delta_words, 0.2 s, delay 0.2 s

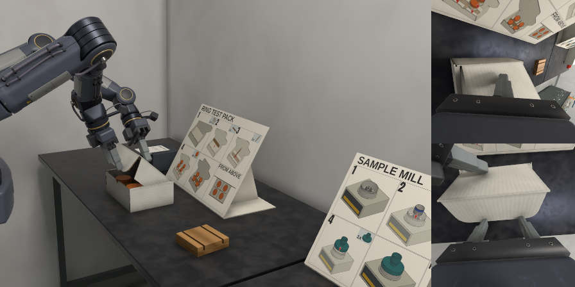R -304 450 1418, 29 94 18, 53 0 -85, 69. L -216 464 1518, 41 78 -47, 42 -62 -66, 0. Base. Camera 587, 1 26 97, 100 -2 0

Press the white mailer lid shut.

R right 11 down 16 away 7 tipaway 0 open 1 L left 4 down 5 near 2 tipaway 0 B500500500
